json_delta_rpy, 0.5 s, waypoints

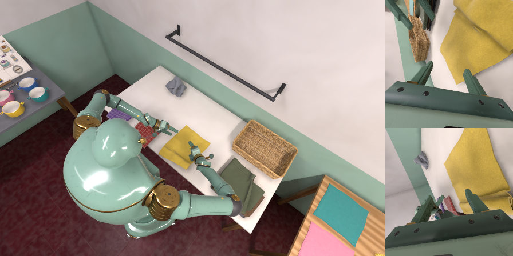R 429 -76 148, 40 74 -54, -20 -50 -84, 77. L 442 100 131, 43 -69 -58, -22 54 -81, 74. Base. Camera -13 -366 1288, 43 29 -86, 64 -77 6

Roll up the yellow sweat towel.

{"right": {"position": {"x": -4.6, "y": 0.0, "z": 10.2}, "rotation": {"roll": -2.6, "pitch": -17.5, "yaw": 11.9}, "grip": 0.73}, "left": {"position": {"x": -8.9, "y": -1.7, "z": 10.7}, "rotation": {"roll": 2.4, "pitch": -16.8, "yaw": -12.8}, "grip": 0.74}, "base": {"forward": -0.1, "left": 0.0, "turn_left": 0.0}}
